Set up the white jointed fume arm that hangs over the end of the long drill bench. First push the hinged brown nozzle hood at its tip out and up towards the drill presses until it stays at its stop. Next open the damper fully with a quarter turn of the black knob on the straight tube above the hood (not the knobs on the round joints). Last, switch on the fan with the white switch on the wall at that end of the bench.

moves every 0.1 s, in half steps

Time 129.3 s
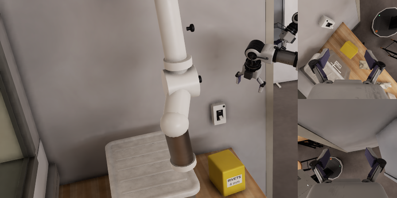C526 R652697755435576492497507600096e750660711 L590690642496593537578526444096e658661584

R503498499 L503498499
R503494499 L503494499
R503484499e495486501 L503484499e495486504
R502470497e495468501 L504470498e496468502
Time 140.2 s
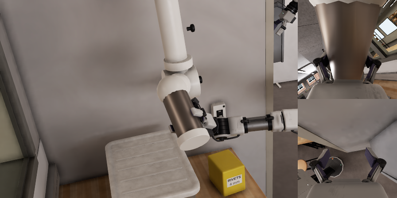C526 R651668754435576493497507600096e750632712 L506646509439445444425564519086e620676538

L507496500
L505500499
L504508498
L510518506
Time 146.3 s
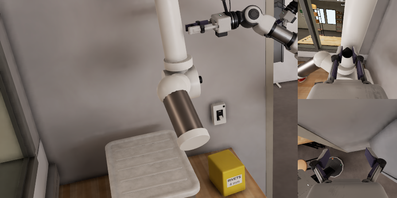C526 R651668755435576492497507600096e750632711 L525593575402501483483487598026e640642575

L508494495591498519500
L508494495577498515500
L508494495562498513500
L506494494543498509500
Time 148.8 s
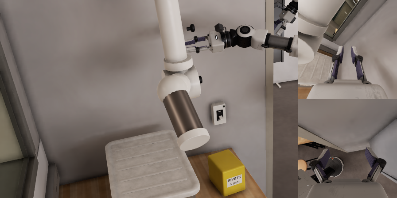C526 R651668755435576492497508600096e749632711 L522622607400506506501439579016e647638572

L485602577477536491500
L494606573477538491500
L505612570477540491500
L517616566478540494500
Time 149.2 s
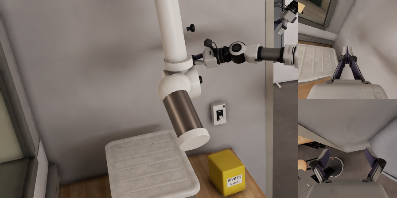C526 R652668755435576493497507600096e750632711 L520644623406516531520453586000e642641571

L533616561480540495500
L550612557480540498500
L562608553482538499500
L569608552482538499500
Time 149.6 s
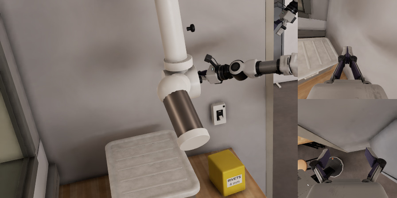C526 R651668755435576492497507600096e750632711 L528668635419524553543465583000e640643566

L570610555483538502500
L569612557485538503500
L565612559486536504500
L560612559488536505500
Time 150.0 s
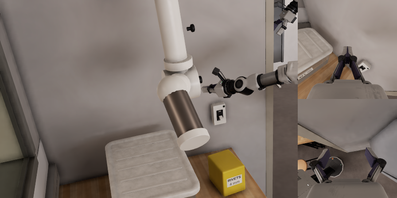C526 R652668755435576492497507600096e750632711 L542691647435530569565475572000e637646566

L553612557489536507500
L546614552490534508500
L541616552492532509500
L535614551492532509500
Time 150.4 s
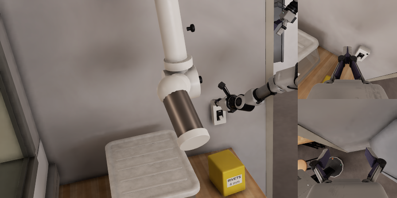C526 R651668755435576493497507600096e750632711 L552715659451532581582484555000e628651574

L532618549494530510500
L531618546494528510500
L535614544493526512500
L542606543490524513500
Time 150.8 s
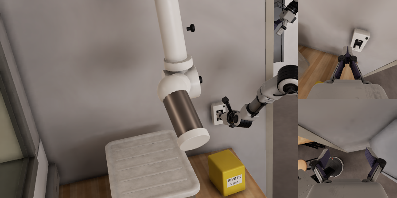C526 R651668755435576493497507600096e750632711 L559740670467534588592493537000e617662588

L542588539491522511500
L537556529491518507500
L526530515494510503500
L513510505
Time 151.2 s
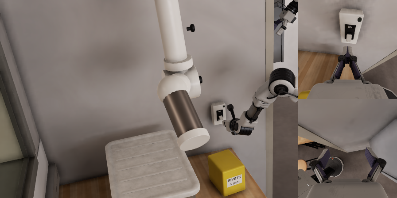C526 R651668755435576492497507600096e750632711 L566755676476537590597500526000e614669599

L505500499
hold
hold
hold
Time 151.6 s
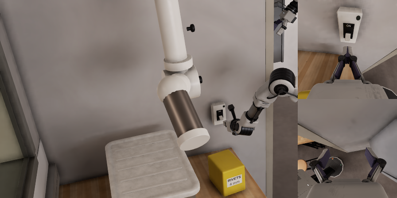C526 R652668755435576492497507600096e750632711 L567755676476538590597500525000e614669599

hold
L501498498
L501498498
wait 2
L499510513
